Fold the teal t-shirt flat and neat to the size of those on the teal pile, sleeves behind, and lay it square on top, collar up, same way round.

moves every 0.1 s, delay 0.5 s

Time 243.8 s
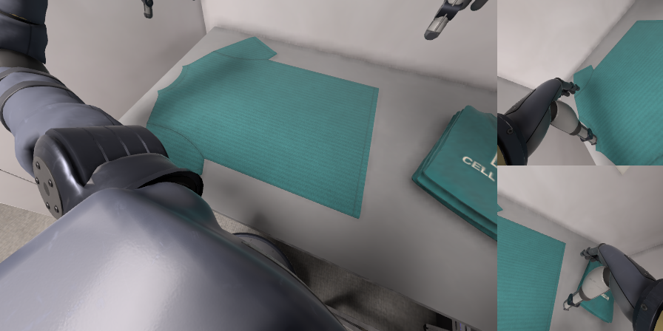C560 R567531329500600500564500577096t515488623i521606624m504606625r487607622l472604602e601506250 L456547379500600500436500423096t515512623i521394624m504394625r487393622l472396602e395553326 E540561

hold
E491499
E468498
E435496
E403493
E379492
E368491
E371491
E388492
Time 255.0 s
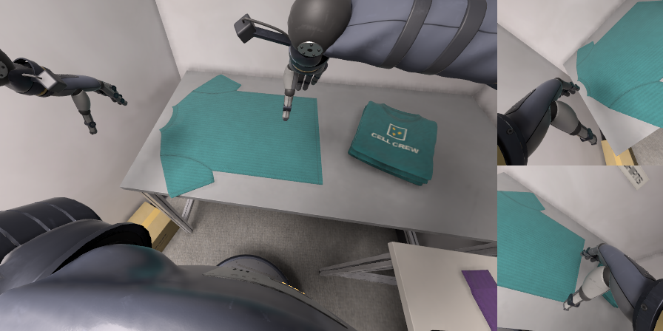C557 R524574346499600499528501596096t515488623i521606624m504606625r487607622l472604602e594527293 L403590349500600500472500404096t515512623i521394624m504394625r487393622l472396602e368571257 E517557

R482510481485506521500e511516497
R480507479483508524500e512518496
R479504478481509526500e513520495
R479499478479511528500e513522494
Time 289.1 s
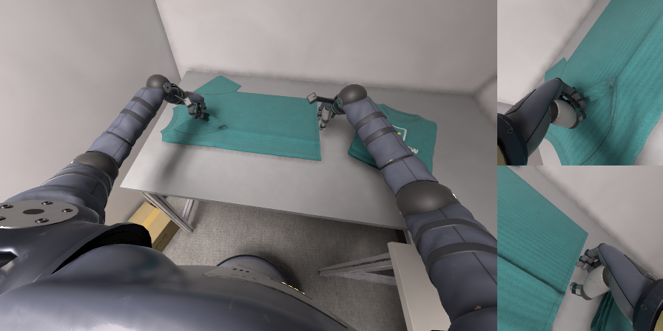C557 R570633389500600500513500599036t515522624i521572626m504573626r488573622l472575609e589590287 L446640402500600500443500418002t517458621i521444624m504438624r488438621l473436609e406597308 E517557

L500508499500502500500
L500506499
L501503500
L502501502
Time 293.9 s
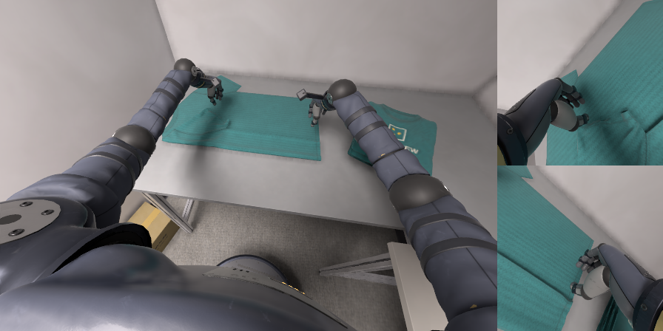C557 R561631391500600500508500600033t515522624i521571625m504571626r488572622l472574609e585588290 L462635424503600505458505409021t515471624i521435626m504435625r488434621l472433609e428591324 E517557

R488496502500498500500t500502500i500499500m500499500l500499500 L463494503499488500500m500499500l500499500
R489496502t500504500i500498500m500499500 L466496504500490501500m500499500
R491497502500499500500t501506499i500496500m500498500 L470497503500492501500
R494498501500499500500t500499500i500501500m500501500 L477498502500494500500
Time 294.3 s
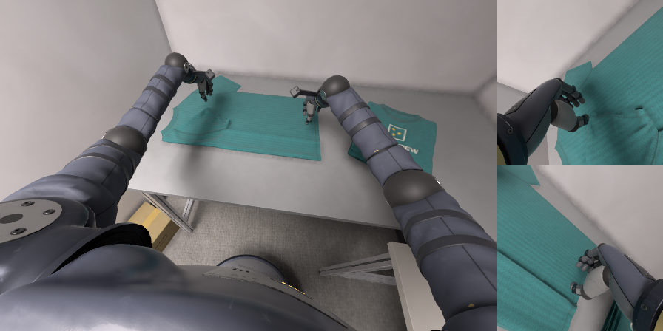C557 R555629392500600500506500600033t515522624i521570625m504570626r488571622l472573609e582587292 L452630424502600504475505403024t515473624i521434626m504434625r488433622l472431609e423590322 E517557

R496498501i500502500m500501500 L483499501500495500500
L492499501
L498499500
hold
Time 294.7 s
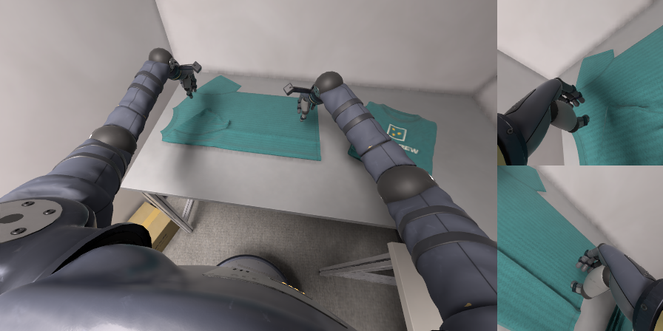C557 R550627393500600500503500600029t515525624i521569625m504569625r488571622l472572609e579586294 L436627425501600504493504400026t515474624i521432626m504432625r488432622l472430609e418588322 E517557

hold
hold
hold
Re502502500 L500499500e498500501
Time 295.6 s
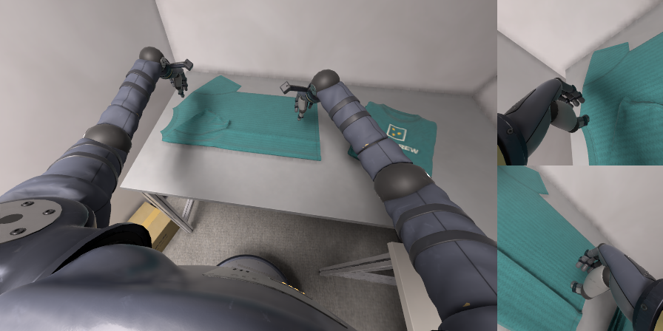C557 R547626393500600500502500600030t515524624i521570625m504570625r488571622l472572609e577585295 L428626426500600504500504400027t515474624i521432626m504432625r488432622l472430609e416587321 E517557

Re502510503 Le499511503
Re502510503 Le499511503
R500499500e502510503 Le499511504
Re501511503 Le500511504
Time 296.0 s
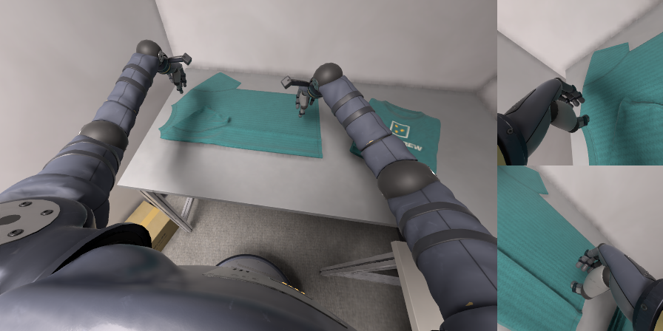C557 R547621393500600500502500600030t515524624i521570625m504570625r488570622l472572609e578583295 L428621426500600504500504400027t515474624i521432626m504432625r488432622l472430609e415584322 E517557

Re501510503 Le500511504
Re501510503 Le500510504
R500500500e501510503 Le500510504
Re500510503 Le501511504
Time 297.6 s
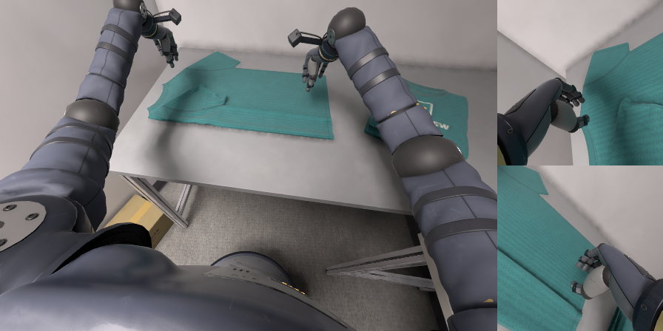C557 R547594393500600500502500600030t515524624i521570625m504570625r488570622l472572609e579570300 L428594426500600504500504400027t515474624i521432626m504432625r488432622l472430609e414574326 E517557

B525500489
B539499482
B549499477
R503503502 L504502503 B555499476
B558499476
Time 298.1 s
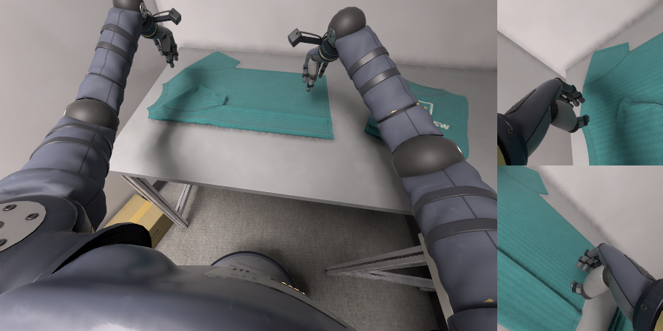C557 R547593393500600500502500600030t515524624i521570625m504570625r488570622l472572609e580570300 L428593426500600504500504400027t515474624i521432626m504432625r488432622l472430609e414574327 E517557

B556499476
R500500500 B551499479
B542499482
L498499497 B530499487
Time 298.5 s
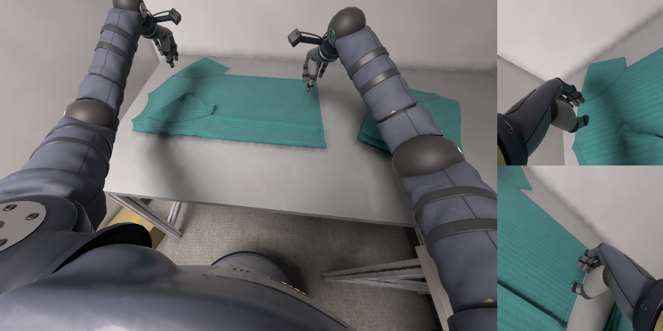C556 R547593393500600500502500600030t515524624i521570625m504570625r488570622l472572609e582571302 L428593426501600504500504400027t515474624i521432626m504432625r488432622l472430609e416574330 E517557

R498497497 L498498496 B516500494
hold
hold
R500498498
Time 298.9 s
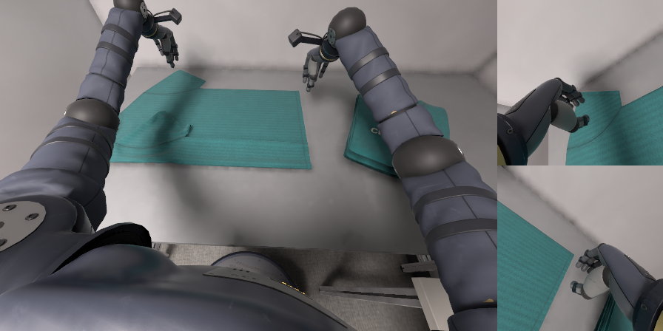C557 R547594393500600499502501600030t515524624i521570625m504570625r488570622l472572609e579571299 L428594426500600504500504400027t515474624i521432626m504432625r488432622l472430609e414574326 E517557

hold
hold
hold
hold
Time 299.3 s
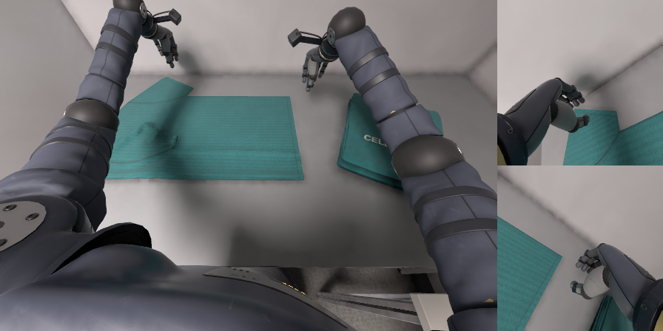C557 R547594393500600499502501600030t515524624i521570625m504570625r488570622l472572609e579570299 L428594426500600504500504400027t515474624i521432626m504432625r488432622l472430609e414574325 E517557

hold
hold
hold
R498502502 L497502502
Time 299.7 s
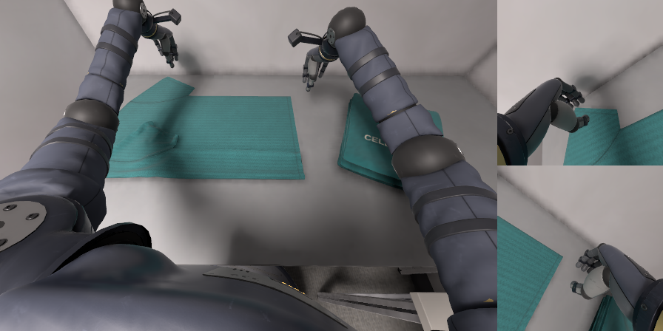C557 R547594393500600500502500600030t515524624i521570625m504570625r488570622l472572609e579570300 L428594426500600504500504400027t515474624i521432626m504432625r488432622l472430609e414574326 E517557

R495504505 L493504504
R492507508500499500500 L489507506500499500500
R490510510501499500500 L486510508500498500500
R487512512501499500500 L484512510
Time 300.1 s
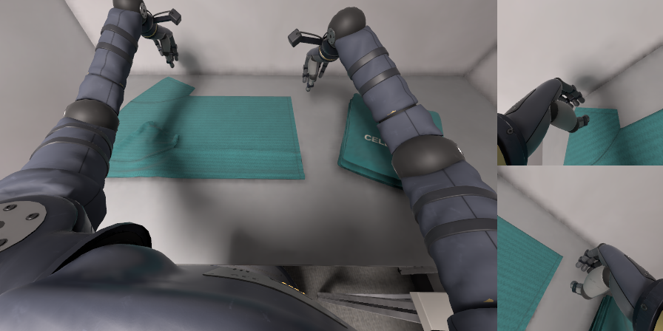C557 R547594393500600500502500600030t515524624i521570625m504570625r488570622l472572609e579570300 L428594426500600504500504400027t515474624i521432626m504432625r488432622l472430609e414574326 E517557

R487514513501499500500e483494507 L483513511500498500500
R487514513501498500500e486490505 L483514510
R489513512e486490504 L485513509500498501500
R492512509501499500500e489492504 L488512508500498501500
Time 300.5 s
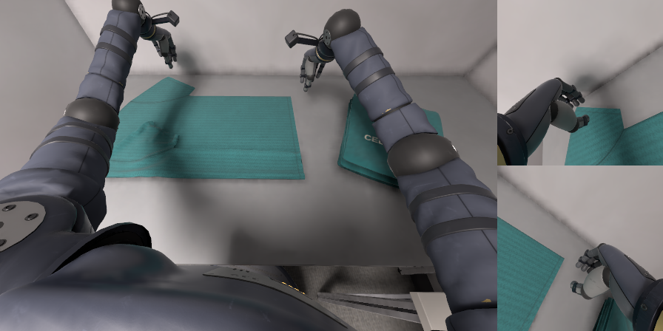C557 R545596395500600500501500600030t515524624i521570625m504570625r488570622l472572609e577570301 L425596428500600504500504400027t515474624i521432626m504432625r488432622l472430609e415573327 E517557

R494513507501499500500e492494502 L490512506500498500500
R496512506e492496501 L492512505
R497512504e492499501 L494512504501499501500
R498511503500499500500e492500501 L495512504
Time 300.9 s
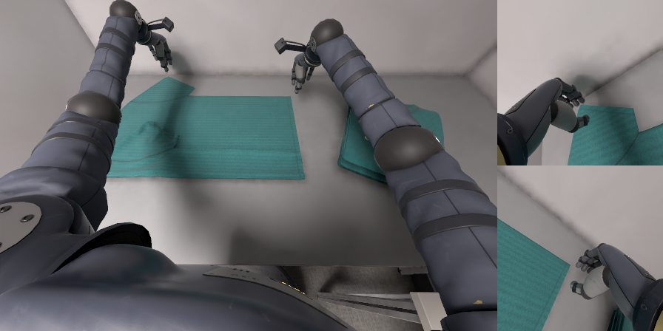C557 R540602401500600500499500600030t515524624i521570625m504570625r488570622l472572609e570567303 L418602432501600503503503400027t515474624i521432626m504432625r488432622l472430609e417571328 E517557

R498511503e492500500 L495511503500499500500
R499511503e493500500 L497510503
R499510502e494500499 L498510502
R499508502e495499499 L498508501
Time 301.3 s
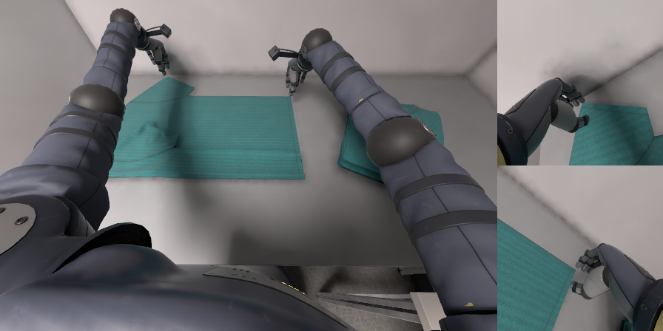C557 R537607405500600501498499600030t515524624i521570625m504570625r488570622l472572609e565564304 L413607435500600503505503400027t515474624i521432626m504432625r488432622l472430609e420567331 E517557

R499507501500499500500e496499499 L498506501
R500504500e498500500 L499505500500499500500
R500503500e500499499 L501502500
Re500500499 L500502500
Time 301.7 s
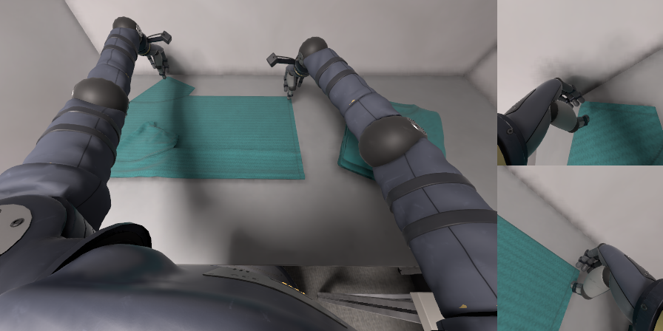C557 R536612406500600501497499600030t515524624i521570625m504570625r488570622l472572609e561564304 L411612436500600503507503400027t515474624i521432626m504432625r488432622l472430609e423565332 E517557

hold
hold
hold
L500500499
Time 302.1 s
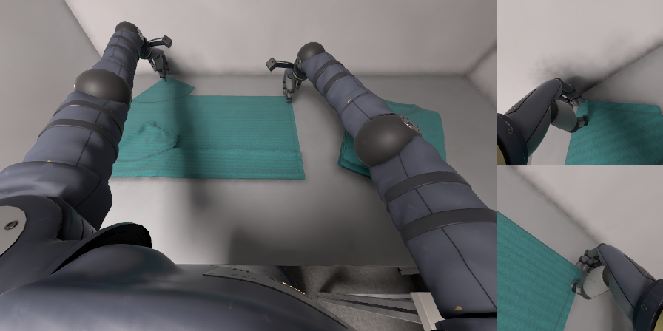C557 R535615406500600501496499600030t515524624i521570625m504570625r488570622l472572609e559564305 L410615437500600503507503400027t515474624i521432626m504432625r488432622l472430609e426562333 E517557

R500503500 L500503500
R500506500 L499505500
R500507500 L501503500
R500507500 L501502500
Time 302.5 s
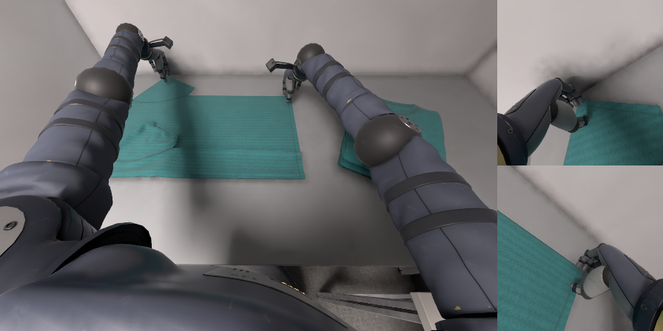C557 R535616407500600501496499600030t515524624i521570625m504570625r488570622l472572609e559564305 L410616437500600503507503400027t515474624i521432626m504432625r488432622l472430609e427561334 E517557

R500506500 L500502500
R501505500 L500502499
R501506500t500500501 L501502500
L501503500
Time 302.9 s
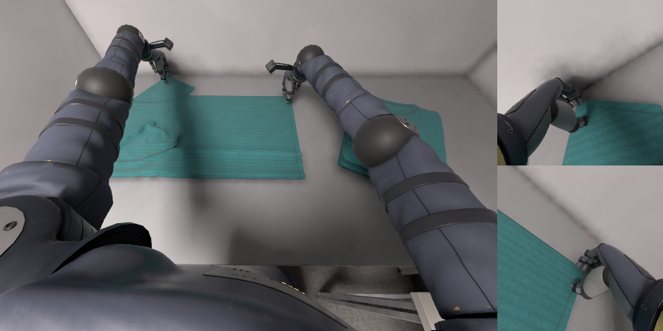C557 R535617407500600501496499600030t515524624i521570625m504570625r488570622l472572609e558564305 L410617437500600503507503400027t515474624i521432626m504432625r488432622l472430609e427561334 E517557

R501505500
L500502501
R501506500t501499500 L500502501
L500502500
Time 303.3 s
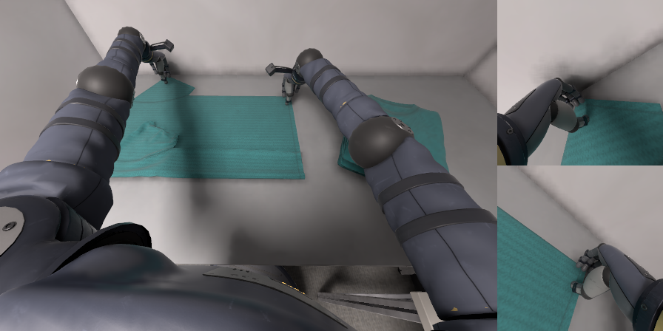C557 R535619407500600502496498600030t515524624i521570625m504570625r488570622l472572609e557564305 L410618437500600503507503400027t515474624i521432626m504432625r488432622l472430609e428560335 E517557

Rt501498500
hold
Rt501498501 Lt501501500
hold
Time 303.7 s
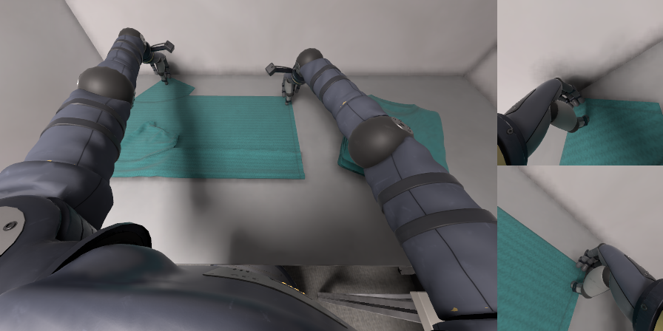C557 R535619407500600501496499600029t515525624i521570625m504570625r488570622l472572609e557564305 L411618437500600503507503400027t515474624i521432626m504432625r488432622l472430609e428561335 E517557

Rt501498501
L500502500
Rt501497501 L500503499t500501500
Re501503498 L501503498e486522492
R500505500 L500504499
R501506500
Rt501500500i500497500m500498500r500497500l500498500 L501504501i500502500r500502500l500502500
R500506499t500507499r500494500l500494500 L501504499t500495499i500504499m500502499r500507500l500507500
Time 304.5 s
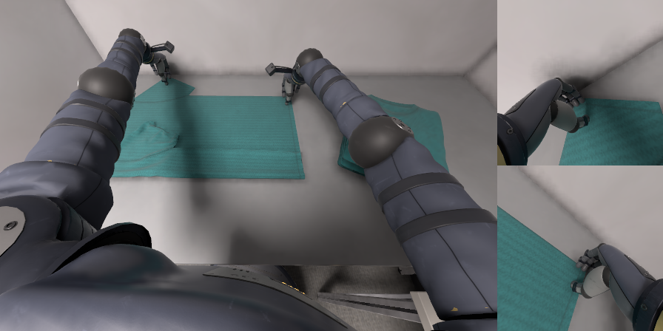C556 R535619407500600501496499600029t515525624i521570625m504570625r488570622l472572609e557564305 L410619437500600503507503400027t515474624i521432626m504432625r488432622l472430609e427561334 E517557

R500506497t500515496i500494499m500497499 L500504499t501488497i500508498m500504499
R501506497t502525492i500490497m500494498r500496500 L500504498t502478493i500513496m500507498
R501505498t504531488i499485495m500491497r500497500l501498500 L500504498t503471488i499516494m500508497
R501504497t503526488i499486495m500492497l501498500 L500503498t504473487i499515494m500509497r500502500l500502500
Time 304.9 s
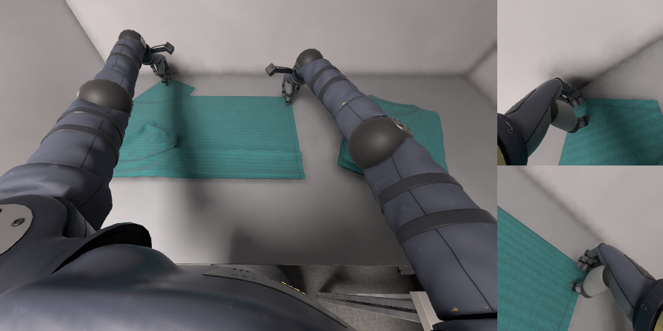C556 R535619407500600501496499600030t515524625i521570625m504570625r488570622l472572609e557565305 L410619436500600503507503400027t515474624i521432626m504432625r488432622l472430609e424566333 E517557

R501503496t503519490i499487495m500493498r500497500l500497500 L500503497t503479490i499513495r500503500l500503500
R501504496t503520489i500486495m500493498r500497500l500497500 L500503497t503479490i500514495m500505499
R501504496t503520489i500485495m500492498 L500503497t504478489i500517494m500504500r500503500l500503500
R501504496t503521488i500483494m501491497r500498500l500498500 L499504497i500518494m500504500r500503500l500504500
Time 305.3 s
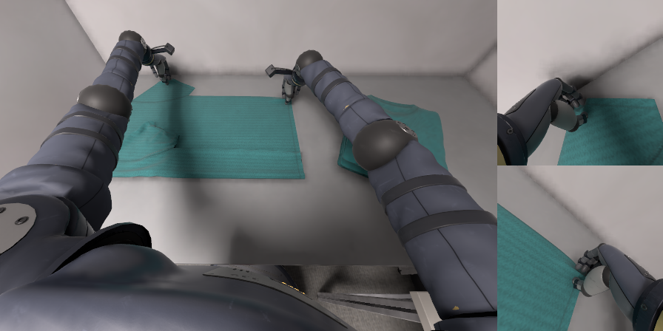C557 R535620406500600502496498600012t516537622i521563624m504566624r488565622l472566609e560566304 L411620435500600503507503400010t516464621i521440624m504436624r488438622l472436609e422569331 E517557

R501505496t503522488r500498500l500498500 L500505497t504478488i499519493m501504499r500504500
R501506496t503523487i499482493m501491497l500498500 L500505497t504479489i498520493m501504499r500504500l501504500
R501506496r500498500l500498500 L500505497t504478488i498520492
R501506496t503523487i499481493m500490497 L500505497t505477487i499522491m500504499r500503500l500503500
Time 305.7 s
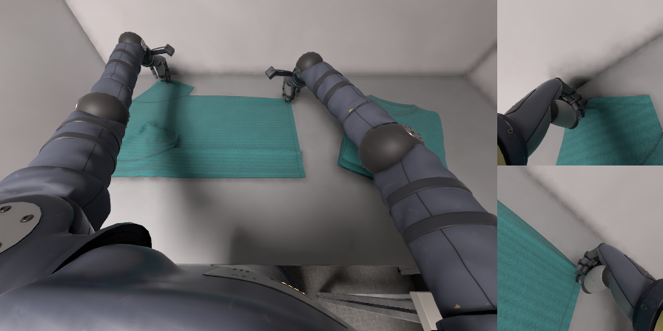C557 R535620405500600502496498600000t516546619i520561623m504562623r488562622l472564609e563568304 L411620435500600504507504400000t515455619i520442623m504444621r488441622l472439609e420572330 E517557

R501507496 L499506497t506475486i502523491m500505499
Rl500499500 Lr500502500l500502500
R501507498t504524486m501490496r500499500 Li497522491m500506498r500502500l500502500
Ri499480492l500499500 L499506500t507476486i500523490m500507497
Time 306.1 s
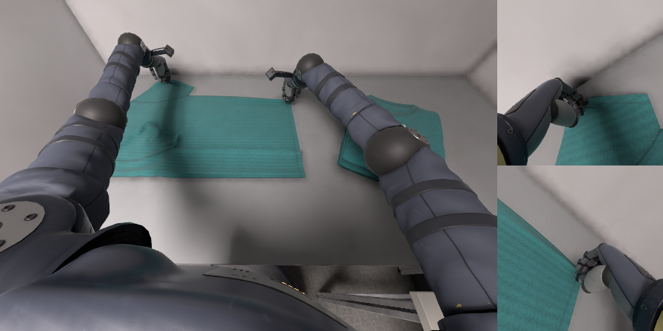C556 R535620403500600502496498600000t517547619i521561624m504562624r488559622l472561609e566569303 L411620433500600504507504400000t514452619i520441625m505448621r488445622l472443609e418574328 E517557

Lr500502500
Rm500490496 L500505500t506475486m501507497l500501500
R501506500 Li498523490l500501500
Rr500499500l500499500 Lt506475485r500501500l500502500
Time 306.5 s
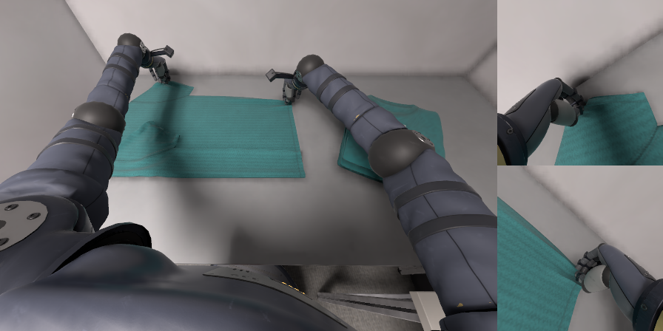C556 R535620402500600503496497600000t516547620i521561624m504561624r488558622l472560609e568570303 L411619432500600504507504400000t513451619i519443625m504447623r488448622l472446609e417576327 E517557

Rt504525485 Li498524489m500508496r500502500
Lt506474484
hold
Ll501501500
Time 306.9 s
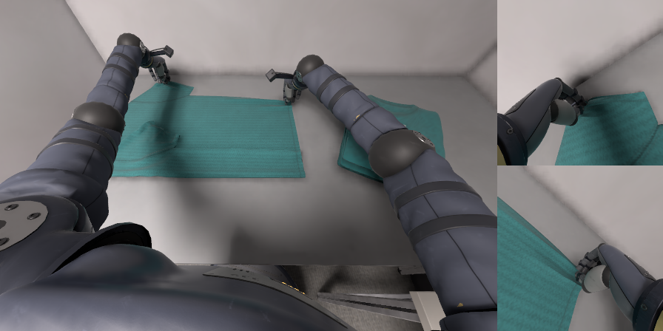C556 R535620402500600503496497600000t515546620i518560624m504560624r488557622l472559609e569570303 L411619432500600504507504400000t514450620i522444626m504448623r487450622l472448609e416576327 E517557

L500504500m502508496
R502502499501500500500 L500495499501500501500
R502497498503501500500 L500485498503501501500i498524488
R502494498504501500500m501490496 L500477496504501500500
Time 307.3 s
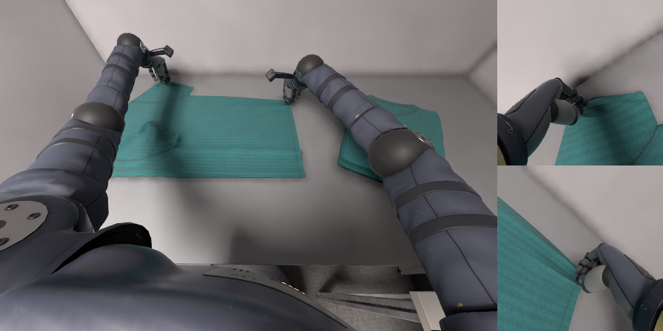C556 R535620402500600502496498600000t515546620i518560624m504560624r488556622l472558609e568570303 L411619432500600504507504400000t513450620i521445626m503449624r487452622l472450609e416576327 E517557

R501491497504500500500 L500474493504500500500
R500491496504500500500 L500476491504501500500i497524489
R500492496504501500500i502480492 L499477490504501500500
R501492496504501500500 L499478489504500500500
R501492495504500500500t504526485m500489496 L500479487504501500500
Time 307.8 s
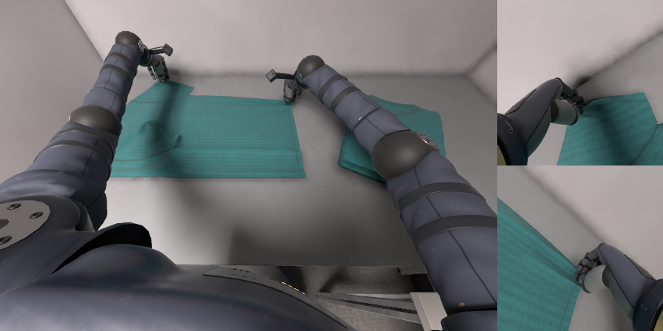C557 R536619401500600505496495600000t515546620i518560624m504560624r488556622l472558609e571571301 L411617431499600506507506400000t514450620i521445626m504449624r487452622l473450609e414577325 E517557

R500492494504500500500 L500479485504501500500t506474484r500501500
R500492494504500501500r500499500l500499500 L500480484504500500500
R500493493504500501500t503527485i499479492 L500482482504501500500i498524488
R500493493504500500500m500488495 L499482481504501499500
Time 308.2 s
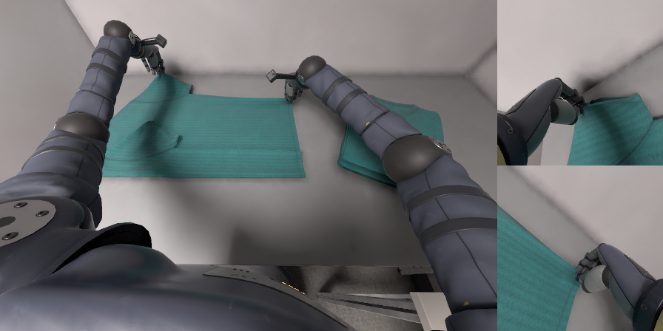C557 R536615400500599511497489599000t516546620i519560625m505560625r488556622l472558609e576571300 L411606428499599513506513401000t514450620i521445626m504449624r487452622l473451609e407579320 E517557

R500494493504500500500r500499500 L499483479504501500500
R500494492504500500500t503528484i497478491r500498500l501499500 L500485478504501500500
R501495491504501500500m501488494l501498500 L500486477503500500500
R500495491505501500500t503527484i496477490m501491496 L499487476503500500500
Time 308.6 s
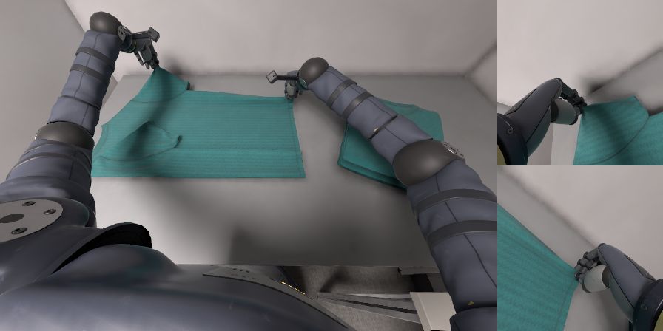C557 R536612398500599517497483599000t517546620i521560625m504560625r488556622l472558609e582573298 L411597423499598518505518402000t514450620i521445626m504449624r487452622l473451609e399580314 E517557

R500496492505500500500r500499500l500498500e511501494 L499489475504501500500e477491476
R500497491504500500500 L499490474504501499500
R501496491504500500500i490481491r500498500 L499491473504501499500
R500497491504500500500t502524485i490482492m501491496l500499500 L500493473504501500500
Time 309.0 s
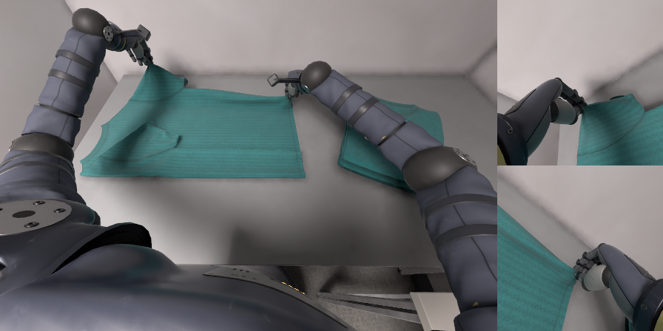C557 R536609395500597524498476597000t517548620i523560626m504555624r488554622l472557609e587574296 L411589413499597526504526403000t514450620i522445626m504449624r487453622l473451609e391580306 E517557

R500499490504501500500i493480491 L500495472503501500500
R500500490504501500500i498477490 L501497472503501500500
R501499491504500500500i492480491 L501498472504501500500
R501500491504500500500i495479490m500488494 L499500472504500500500
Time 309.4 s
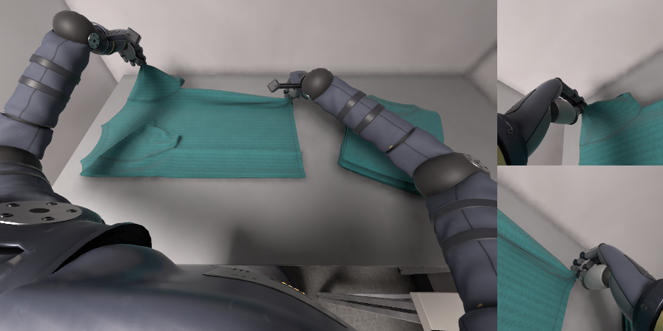C557 R536607392500595531498469595000t518552620i530556625m504555624r488553622l473554609e591575294 L410584402499595532503532405000t514450620i522445626m504449624r487453622l473451609e382577296 E517557

R500501490504500500500i497477489 L498502472503500500500
R500501490504500500500 L498503472503501501500
R500502491504501500500 L499505472504501501500
R500502491504501500500 L499506474503500500500
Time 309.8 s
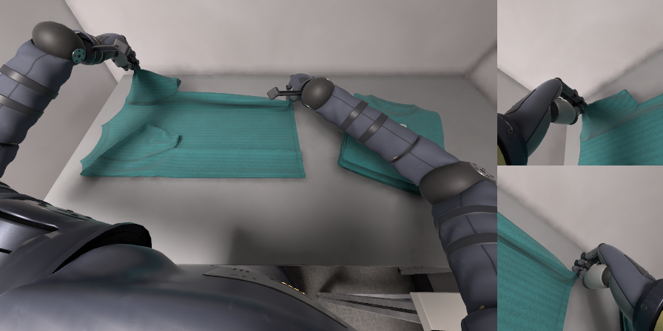C557 R536606388500593537499463593000t517555618i525557626m505557625r488551622l473553609e595578291 L411581390499593537502537407000t514449620i522445626m504449624r487453622l473451609e374574283 E517557

Ri496483492 L499504485
L500502495500500500500
Ri497482491 L500501500
R500500500t506520487
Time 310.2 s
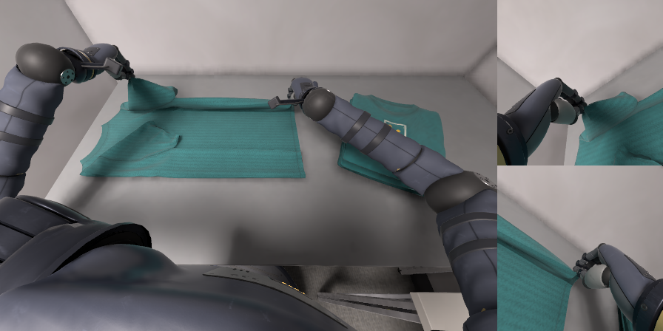C557 R536606384500591542499458591000t516555618i523558626m503557625r488551622l473553609e598581287 L411581379500590543501543410000t514449620i522445626m504449624r487453622l473451609e376587273 E517557

Ri500479490
Ri498481491
hold
hold
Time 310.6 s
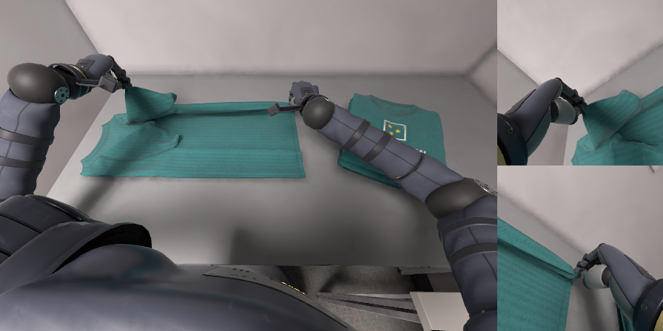C557 R536606382500589546500454589000t513556618i519556625m502557625r488551622l473553609e599583286 L410583371499589546500546411000t514449620i522445626m504449624r487453622l473451609e379594266 E517557

hold
R501499499
hold
hold
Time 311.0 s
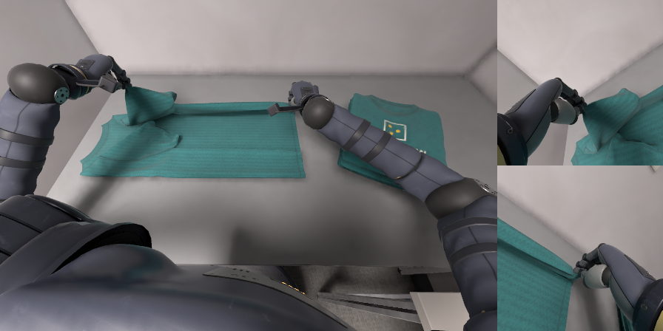C557 R536606381500589546500454589000t514556618i522554625m502557625r488551622l473553609e599583286 L410583371499589546500546411000t514449620i522445626m504449624r487453622l473451609e379594266 E517557

R500500500 L500500500
hold
hold
hold
hold
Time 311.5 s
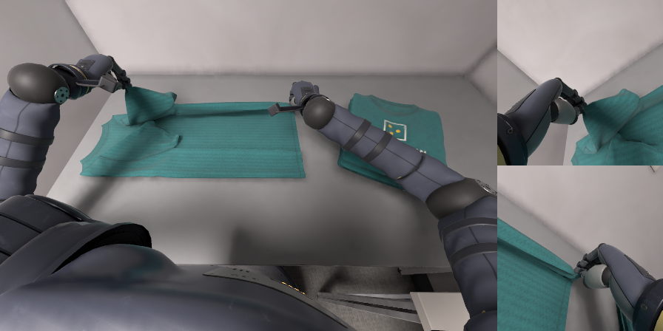C557 R536606381500589546500454589000t514556618i520555625m502557625r488551622l473553609e599583286 L410583371499589546500546411000t514449620i522445626m504449624r487453622l473451609e379594266 E517557

hold
hold
hold
hold
hold
hold
hold
hold
R500500500
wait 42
R500500499 L500501496
R500500497 L500502492501500500500
R500500496501500500500 L500504487
R500500495 L500506484
R501501494 L500508480
R501502493 L500511478
R500502493 L500513478e509512472
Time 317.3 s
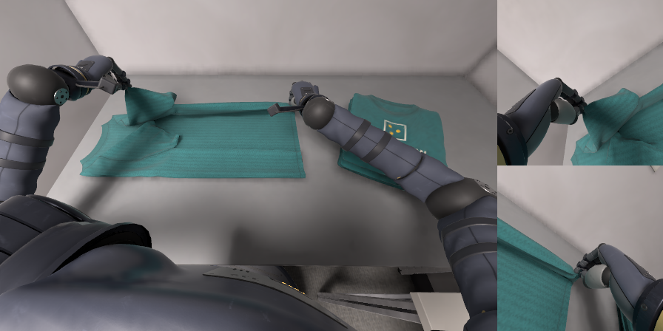C557 R536606381500589546500454589000t514556618i520555625m502557625r488551622l473553609e599583285 L410583370499589546500546411000t514449620i522445626m504449624r487453622l473451609e379594266 E517557

R500502493 L500514479e509511471
R500503493 L500516479e511511472
R500504493499500500500 L500518480499500499500e512510472
R500505494 L500520481498500499500
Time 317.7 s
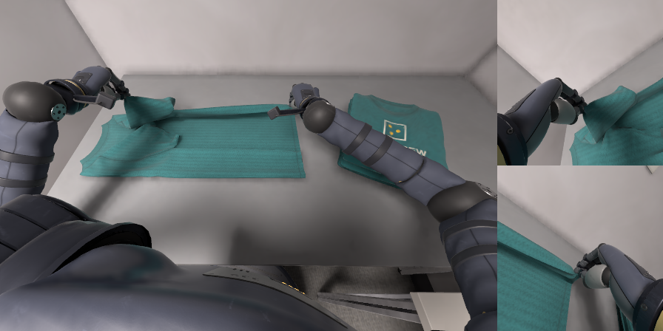C557 R536607379500588547500453588000t514556618i520555625m502557625r488551622l473553609e600584284 L410586362499588547500547412000t514449620i522445626m504449624r487453622l473451609e382599259 E517557

R500506494498500500500e503499498 L500523481498500500500
R501507494497500500500e504498498 L500524483498500500500
R501507495 L500523485498500500500
R500507496498500500500 L500520489498500500500
